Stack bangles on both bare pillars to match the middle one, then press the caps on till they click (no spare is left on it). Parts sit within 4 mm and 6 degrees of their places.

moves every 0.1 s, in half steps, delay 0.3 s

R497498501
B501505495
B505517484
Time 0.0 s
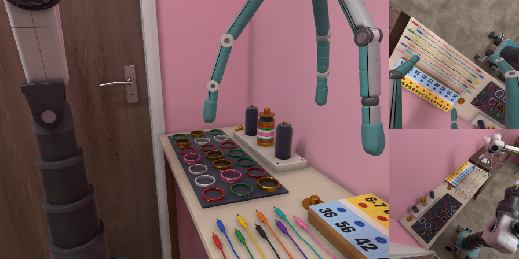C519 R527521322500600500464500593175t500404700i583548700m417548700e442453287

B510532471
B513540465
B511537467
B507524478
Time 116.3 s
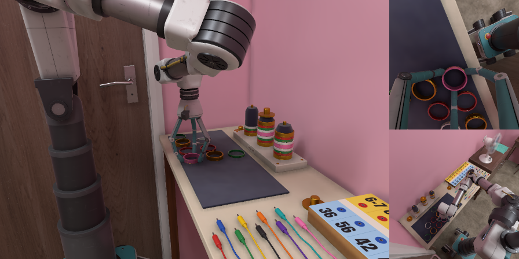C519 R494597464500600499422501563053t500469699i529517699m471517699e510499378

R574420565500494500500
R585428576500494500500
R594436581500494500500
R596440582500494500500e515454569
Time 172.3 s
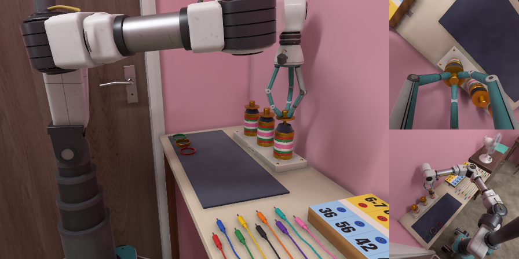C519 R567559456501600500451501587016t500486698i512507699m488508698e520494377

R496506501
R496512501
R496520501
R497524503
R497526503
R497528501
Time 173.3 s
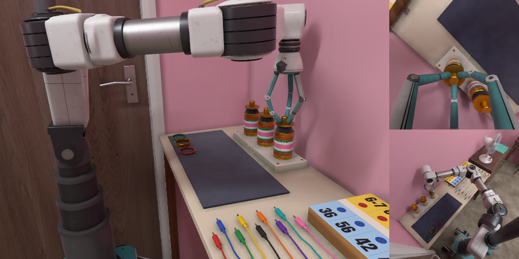C519 R567564456501600500450501587016t500486698i512507698m488507698e520496376

hold
R497518501
R497510501
R497502501
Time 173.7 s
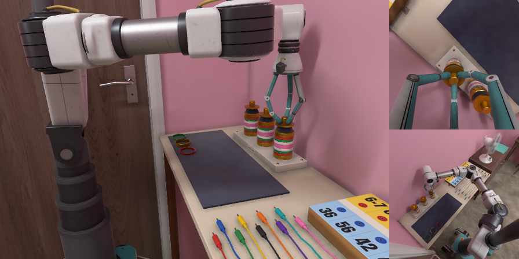C519 R566565456501600500451501587016t500485698i512507698m488507698e520497377

R497492501
hold
R496490501
hold
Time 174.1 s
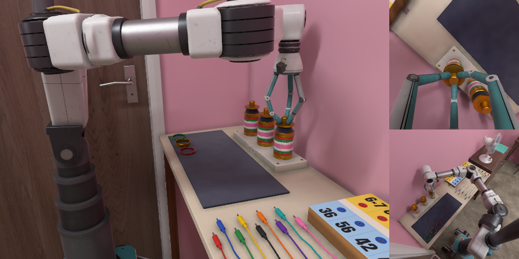C519 R566565456501600500450501587016t500485698i512507698m488507698e520497377

hold
R497494501t500511497i486492495m514492495
R497496501t500504499i495497499m505497499
Rt500499500i501500500m499500500
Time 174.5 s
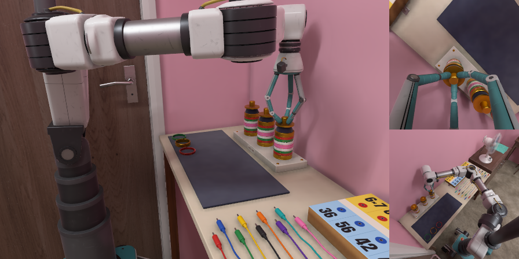C519 R566564456500600500450500587016t500485698i512507698m488507698e520497377

Rt500499500i501500500m499500500
Rt500498499i501501499m499501499
Rt500498499i501501499m498501499
Rt500496500i504502500m496502500
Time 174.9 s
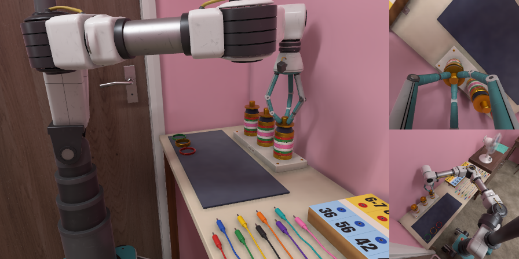C519 R567564456500600500450500587019t500484699i514508699m486508699e520497376

Rt500496501i504503501m496502501
R497486501t500496501i504502501m496502501
R497462501i502502501
R493434502t500494500i505503500m494503500e497464501
R485412499t500489500i510506500m490506500
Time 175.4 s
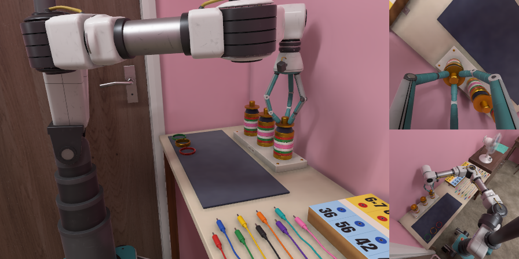C519 R567564456500600500450500587028t500479699i518510699m482510699e520497376

R466404494t500488500i511506500m489506500
R439410486m493504500
R415424477
R395440473
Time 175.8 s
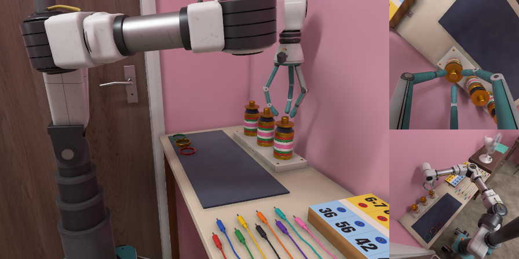C519 R566556456500600500450500587044t500471699i524514699m475514699e520492377

R393454472e480480444
R406466477e482482455
R431476484
R460486492
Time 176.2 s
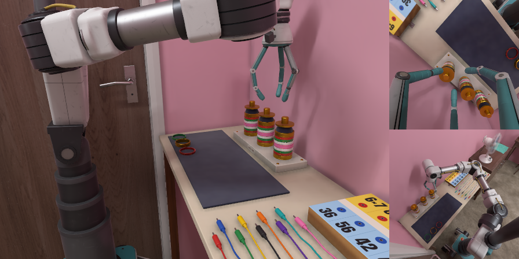C519 R555544453501600500450500587059t500464699i531518699m469518699e518487370

hold
hold
hold
hold
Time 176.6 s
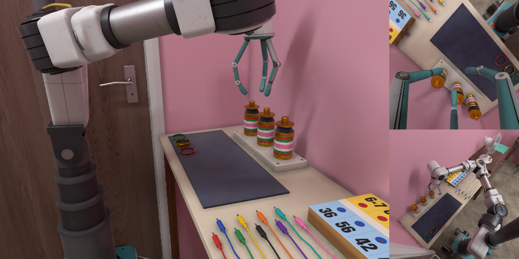C519 R543539450501600500451501587059t500464699i531518699m469518699e515484364

hold
hold
hold
hold
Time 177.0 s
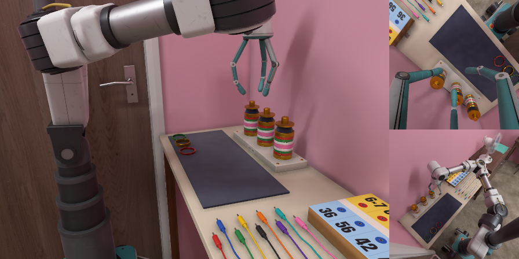C519 R542539450500600500450500587059t500464699i531518699m469518699e515484364

hold
hold
hold
hold
